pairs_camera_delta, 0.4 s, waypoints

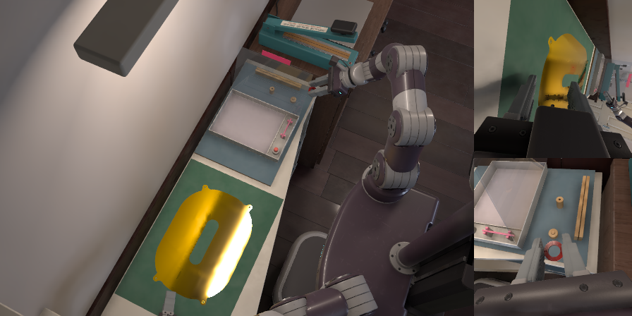R 263 -239 1554, -74 17 65, 12 -92 38, 29. L -199 421 1314, 0 -57 82, 24 -80 -55, 50. Base. Camera 1419, 0 -41 -91

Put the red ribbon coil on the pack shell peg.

R: position x=-4 y=+73 z=-37 rotation rx=-3.4 ry=+2.7 rz=-3.4 grip=-10 | L: position x=+0 y=+0 z=+0 | base forward=+0 left=+0 turn_left=+0.0
